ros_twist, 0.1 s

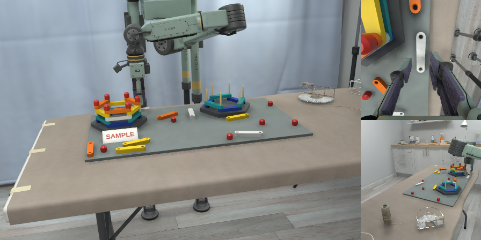R 495 -168 59, 0 0 -100, -100 4 1, 33. Base. Camera 1828 -242 470, -92 16 -36, 18 98 -4

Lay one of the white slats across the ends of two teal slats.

twist: {linear: {x: -0.001, y: -0.019, z: -0.002}, angular: {x: 0.00, y: 0.00, z: 0.00}}
gripper: {position: 0.033}
cmd_vel: {linear: {x: 0.000, y: 0.000}, angular: {z: 0.00}}
